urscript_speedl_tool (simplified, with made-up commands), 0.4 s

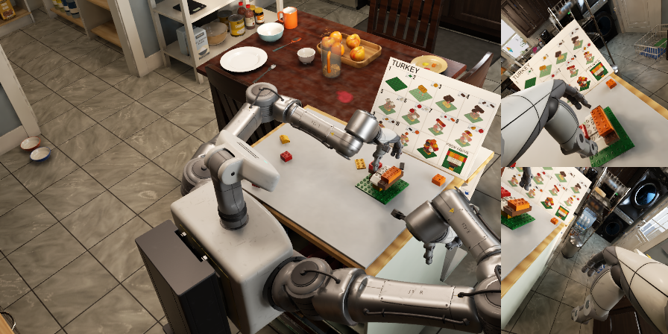R 373 1135 865, 0 100 0, 80 0 60, 74, tips 11 6 134, 25 96 135, 7 96 135, -11 43 71. L 307 1143 1237, 0 100 2, -76 1 -65, 75, tips 11 -4 133, 26 -95 135, 7 -95 135, -11 -45 65. Base. Camera 1291, -8 67 74, 99 11 0

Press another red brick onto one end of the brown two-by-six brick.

right: speedl(in_tool([0.001, -0.001, -0.001, 0.00, 0.00, 0.00]), a=5)
right: rq_move(71)
right: set_thumb([0.000, 0.000, 0.000])
right: set_index([0.000, 0.000, 0.000])
right: set_middle([0.000, 0.000, 0.000])
right: set_ring([0.000, 0.000, 0.000])
left: speedl(in_tool([-0.027, 0.019, 0.004, -0.02, 0.00, 0.00]), a=5)
left: rq_move(71)
left: set_thumb([0.000, 0.000, 0.000])
left: set_index([0.000, 0.000, 0.000])
left: set_middle([0.000, 0.000, 0.000])
left: set_ring([0.000, 0.004, 0.010])
set_base([0.000, 0.000, 0.000])
